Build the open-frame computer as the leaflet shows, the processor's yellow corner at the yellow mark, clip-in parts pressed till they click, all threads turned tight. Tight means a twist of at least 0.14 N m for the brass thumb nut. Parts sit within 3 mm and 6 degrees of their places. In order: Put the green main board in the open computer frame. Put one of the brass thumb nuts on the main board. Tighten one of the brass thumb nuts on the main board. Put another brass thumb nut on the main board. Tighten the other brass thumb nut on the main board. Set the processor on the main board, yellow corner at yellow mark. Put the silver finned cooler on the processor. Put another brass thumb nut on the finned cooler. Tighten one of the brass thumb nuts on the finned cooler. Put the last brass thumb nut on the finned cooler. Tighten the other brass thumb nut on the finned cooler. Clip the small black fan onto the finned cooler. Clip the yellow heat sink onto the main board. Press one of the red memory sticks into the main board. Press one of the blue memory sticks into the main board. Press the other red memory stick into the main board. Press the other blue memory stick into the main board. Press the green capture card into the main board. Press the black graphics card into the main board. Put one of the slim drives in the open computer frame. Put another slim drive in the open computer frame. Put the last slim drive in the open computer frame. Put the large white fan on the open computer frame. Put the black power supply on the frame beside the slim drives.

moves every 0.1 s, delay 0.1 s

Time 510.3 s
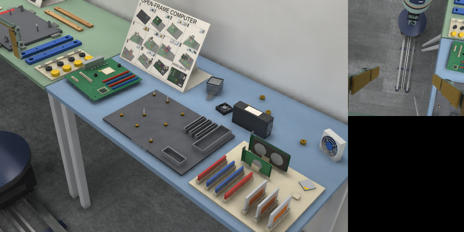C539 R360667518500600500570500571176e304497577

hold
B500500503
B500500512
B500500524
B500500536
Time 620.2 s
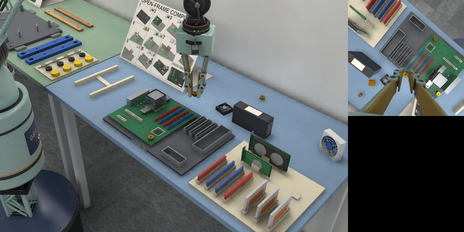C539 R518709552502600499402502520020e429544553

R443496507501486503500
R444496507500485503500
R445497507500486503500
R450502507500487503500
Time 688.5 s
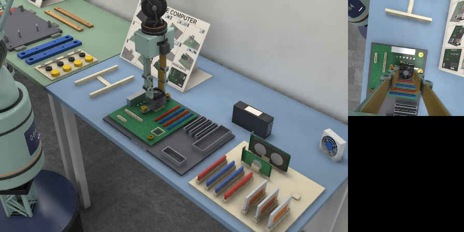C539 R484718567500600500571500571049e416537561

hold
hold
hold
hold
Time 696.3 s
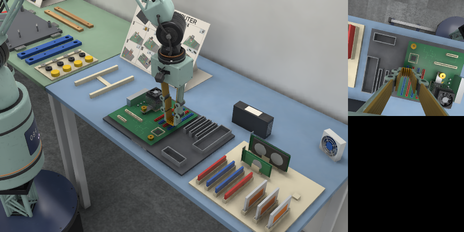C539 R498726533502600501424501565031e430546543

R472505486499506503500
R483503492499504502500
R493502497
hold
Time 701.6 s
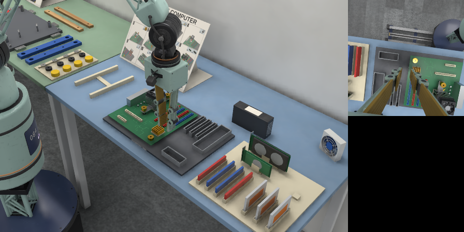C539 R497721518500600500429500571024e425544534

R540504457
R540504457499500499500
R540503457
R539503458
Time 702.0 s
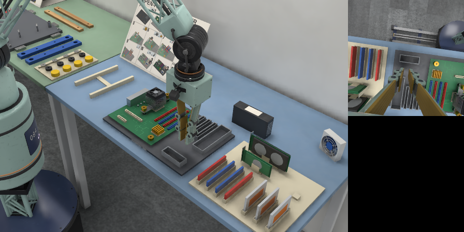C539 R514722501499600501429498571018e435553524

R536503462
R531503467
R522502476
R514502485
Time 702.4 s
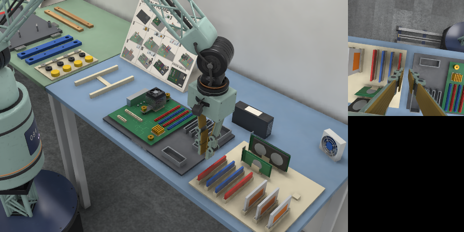C539 R529722485498600502429498571018e444563515

R507501494
hold
R500500500
hold
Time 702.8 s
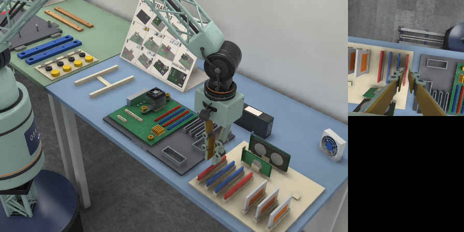C539 R532723481499600501429499571018e446566513

hold
hold
hold
hold
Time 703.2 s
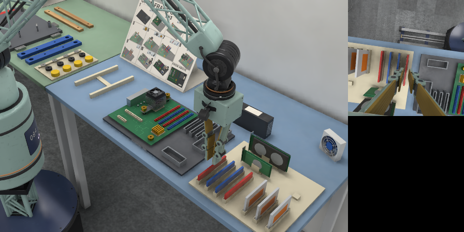C539 R532723481500600500429500571018e445565514

R500503500
R500506500
R500512500
R500516500
R500517501500501500500
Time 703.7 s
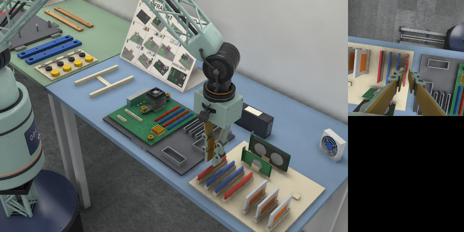C539 R532725481500600500429500571018e446566513

R500514501
R500509500500500500500
R500506500
R500502500
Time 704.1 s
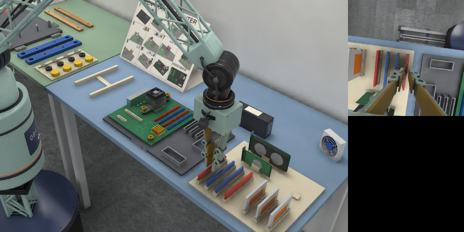C539 R532731481500600500430500571018e449569512

hold
R500500500500500500482
hold
hold
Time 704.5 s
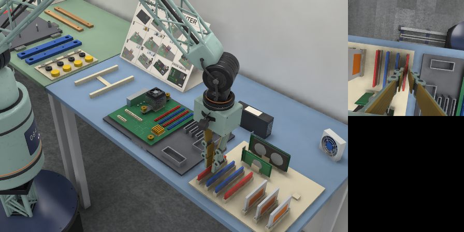C539 R532732481500600500430500571015e449570512

hold
hold
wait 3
R500496500
R500492500
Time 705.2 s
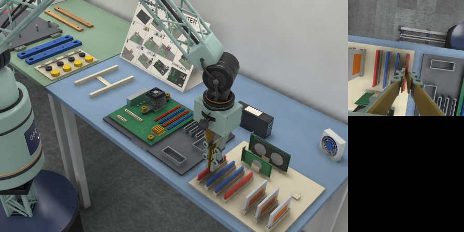C539 R532732481500600500430500571006e449570512

R500484500
R499479501
R496475507
R492477515
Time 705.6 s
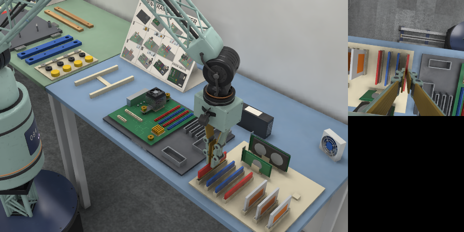C539 R532726481500600500430500571006e447567513

R486484527
R482490536
R478495544
R476496548
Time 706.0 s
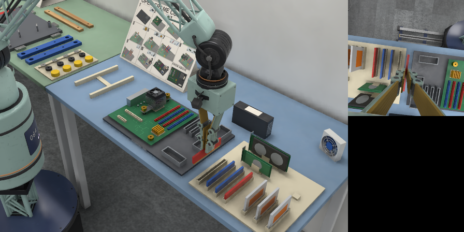C539 R527719491501600500430501571006e441559520

R475497549
R474498549
R474498549
R475498549
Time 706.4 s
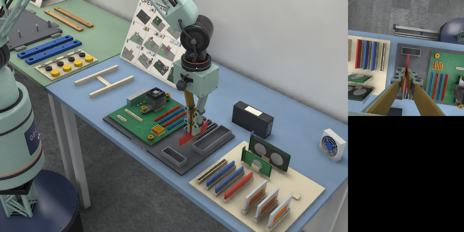C539 R517718511501600499430502571006e434550532

R475498549
R475499549
R475498549
R475499548
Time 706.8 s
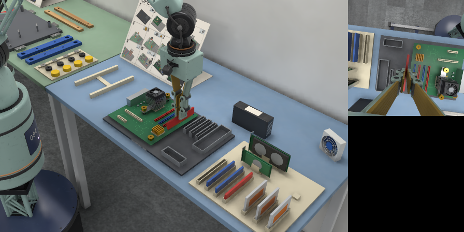C539 R506717532501600499430502571006e428544543

R477502544
R481507538
R487512527
R492515516
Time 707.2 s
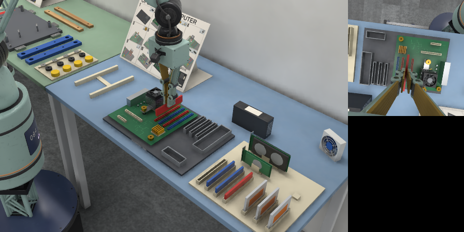C539 R497718550501600498430502571006e423541553

R497515507
R500510502
R500505500
hold
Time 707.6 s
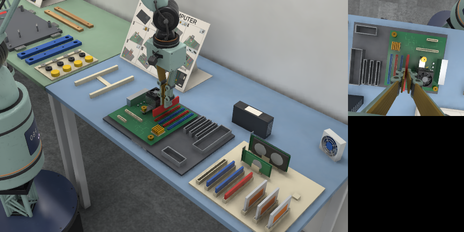C539 R494724554500600500430500571006e426543555

hold
hold
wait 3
R502501501
R504502503500499500500
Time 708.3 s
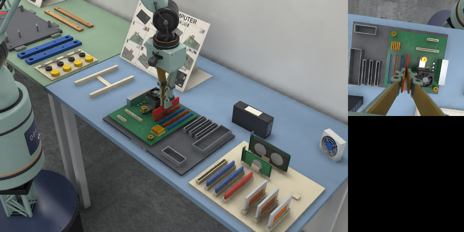C539 R495724555500600500430500571006e427543555

R504504503
R503505502
R501506501500500499500
R500506501
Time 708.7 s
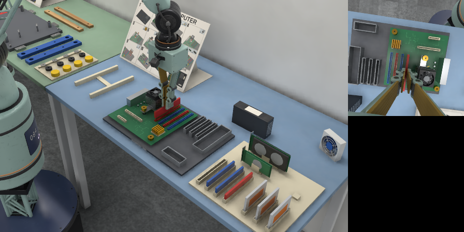C539 R496726555499600500429499571006e429544555

R500506500
R500505500
hold
hold
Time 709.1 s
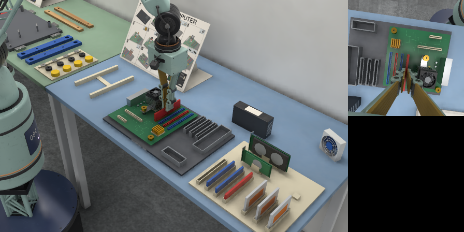C539 R496728556500600500429500571006e430545555

R500503500
R500506500
R500509500
R500511500
hold
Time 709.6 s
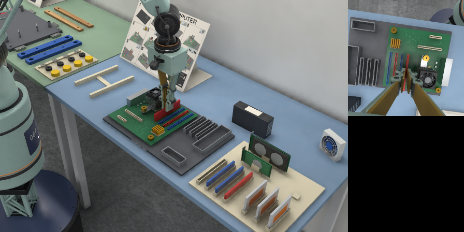C539 R496728556500600500429500571006e430545555

hold
hold
R500506500
R500502500
R500499500
R500498500
hold
hold
R500497500
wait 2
R500499500
R500500500500500500510
R501500499500500500506
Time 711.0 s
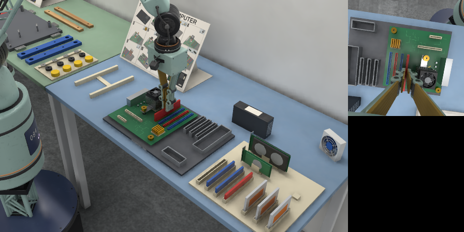C539 R496728556500600500429500571006e430545555

hold
hold
hold
hold
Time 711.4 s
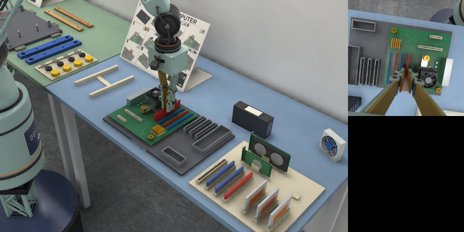C539 R496728555500600500429500571012e430545555

R500497500
R500493500
R500485500
R501479499
R504477493
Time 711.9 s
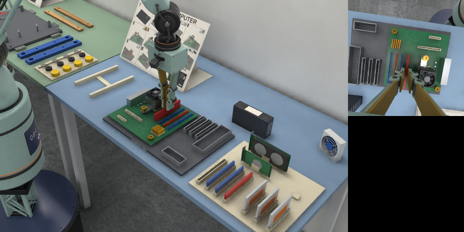C539 R496724555500600500429500571012e426543555

R507481485500500500506
R513489474
R518494465
R523501457
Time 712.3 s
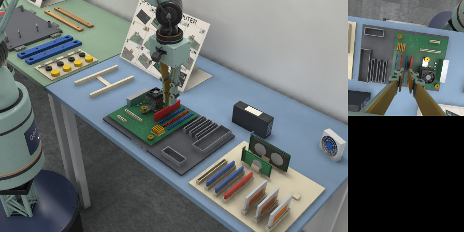C539 R499717550501600500429500571018e424541552

R524504454
R525505452499500500500
R525505452
R525505453
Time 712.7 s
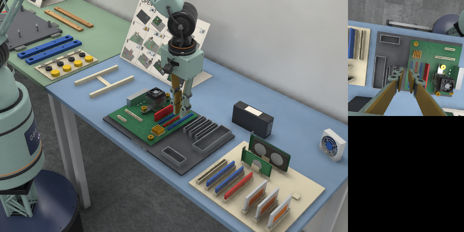C539 R509718531500600501429499571018e430546541

R525505453
R525505452
R525505452
R525505453
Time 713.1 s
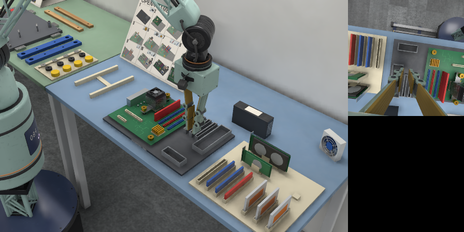C539 R519719511499600502429498571018e437553530

R525504452
R526505452
R525506453
R523505457
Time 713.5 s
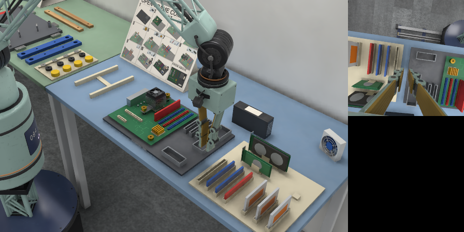C539 R530721492499600502429498571018e444562519

R520504463
R514503474
R509502484
R503501494498501499500
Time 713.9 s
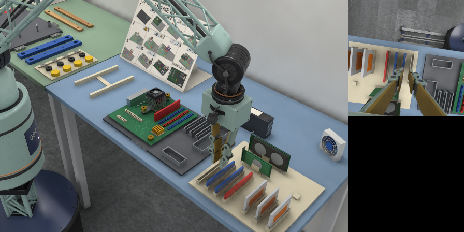C539 R538723476499600502429498571018e449570510

R501500498
hold
hold
hold
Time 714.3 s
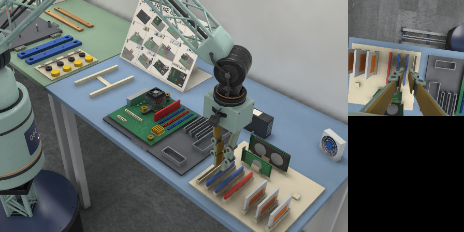C539 R539723474500600500430500571018e449570510

hold
hold
R501503500
R501507500
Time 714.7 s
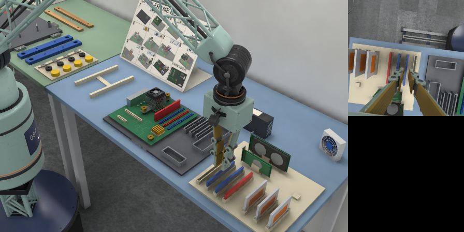C539 R539723474500600500430500571018e449570510

R501512500
R500515500
R500516500
R500515500
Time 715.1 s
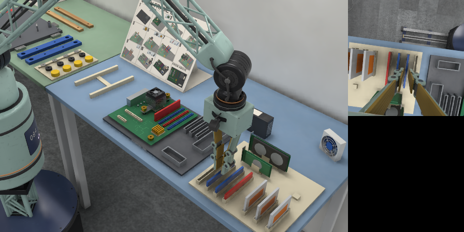C539 R539728474500600500430500571018e451572509

R500510500
R500505500
R500501500
hold
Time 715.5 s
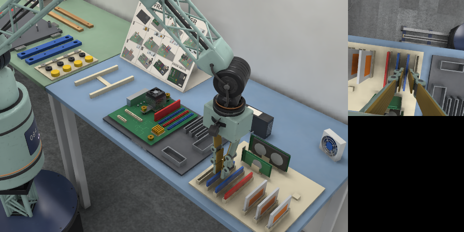C539 R539732474500600500430500571018e453575509

R500500500500499500482
hold
R500500500500500500500
hold
hold
